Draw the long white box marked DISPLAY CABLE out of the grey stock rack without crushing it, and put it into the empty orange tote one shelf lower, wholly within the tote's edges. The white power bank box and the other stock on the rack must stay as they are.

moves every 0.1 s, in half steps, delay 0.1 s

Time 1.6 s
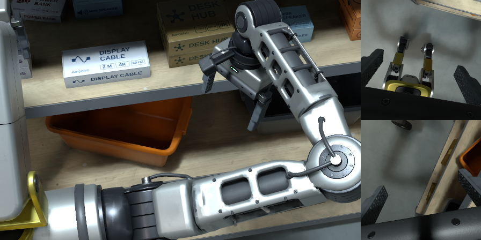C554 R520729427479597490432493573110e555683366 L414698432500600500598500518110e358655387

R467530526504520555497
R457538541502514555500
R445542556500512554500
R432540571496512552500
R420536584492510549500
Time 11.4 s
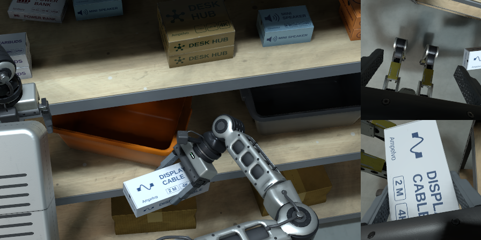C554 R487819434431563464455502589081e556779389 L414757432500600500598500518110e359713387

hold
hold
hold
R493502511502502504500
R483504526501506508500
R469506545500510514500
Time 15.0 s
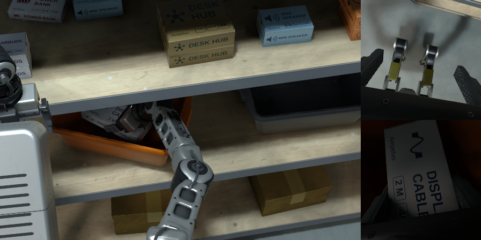C554 R448857514439572534550502587081e504799429 L414757432500600500598500518110e359713387

R500538500500502498500
R500530500
R500522500
R500514500
R502508500
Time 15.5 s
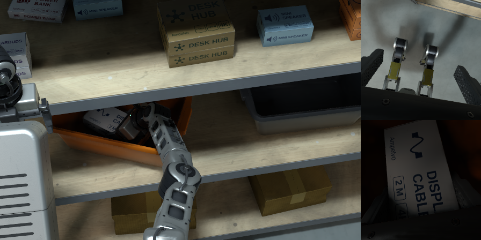C554 R448866514441572535551501586081e497803429 L414757432500600500598500518110e359713387

R500504500
R500502500500500500518
hold
hold
hold
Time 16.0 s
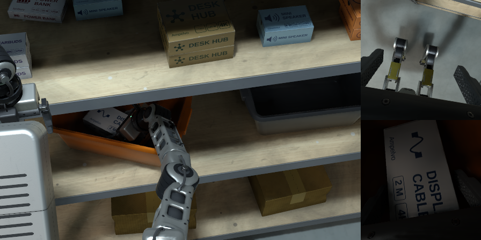C554 R449867514441572535551501586099e495803429 L414757432500600500598500518110e359713387

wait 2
R500492500
R500484500
R500472500
R500462500e534480504
R502444496500496504500
R505430491499490510500
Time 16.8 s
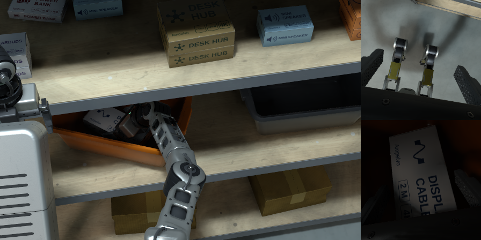C554 R448862514441572535551501586099e501801429 L414757432500600500598500518110e359713387

R513414477498484516500
R520404464498480522500
R525400455497476524500
R524404448498474522500
R525414438497472524500
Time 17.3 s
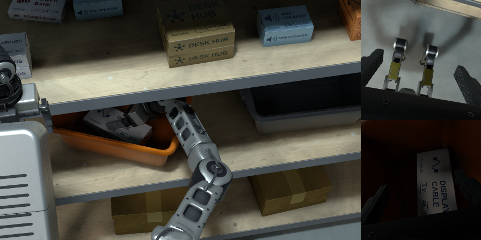C554 R452839507426563524538509592099e516796426 L414757432500600500598500518110e359713387

R526428428497468524500e549490475
R523448418500466522500
R522464412504466521500
R524482408508466517500
R528492409515466512500
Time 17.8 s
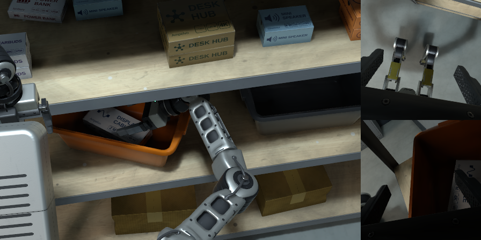C554 R459822488412547501509513599099e529795418 L414757432500600500598500518110e359713387

R531498407517466508500
R537498408520466502500
R545500404518468498500e552478451
R553502401513470491500
R555504408508474487500
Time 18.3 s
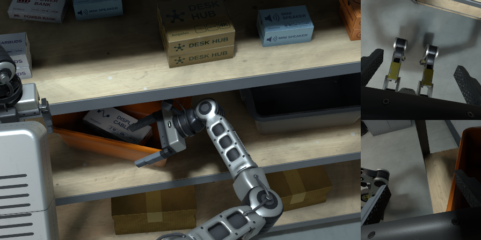C554 R468820463412545482478497598099e542794406 L414757432500600500598500518110e359713387

R551502419504478484500
R541500440502484486500
R529500461501490490500
R514500481
hold
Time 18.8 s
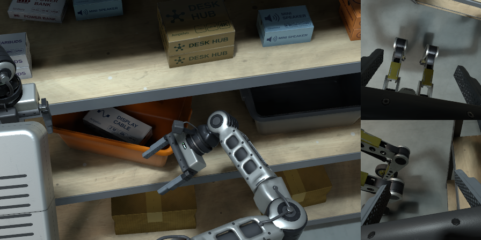C554 R480820445422555470462497592099e552786395 L414757432500600500598500518110e359713387

hold
hold
hold
hold
hold
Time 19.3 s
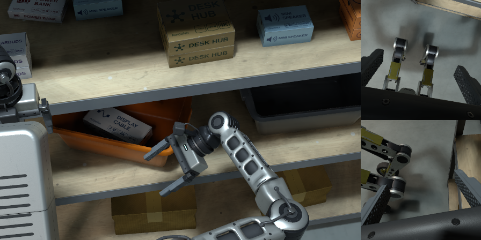C554 R480820444423556469461497592099e552785395 L414757432500600500598500518110e359713387

hold
hold
hold
hold
hold
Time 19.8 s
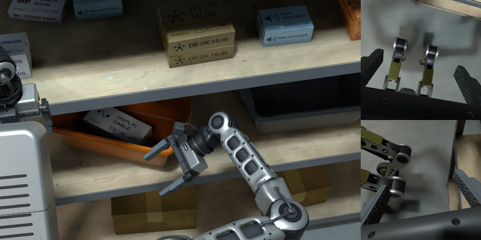C554 R480820444423556469461497592099e552785395 L414757432500600500598500518110e359713387

done
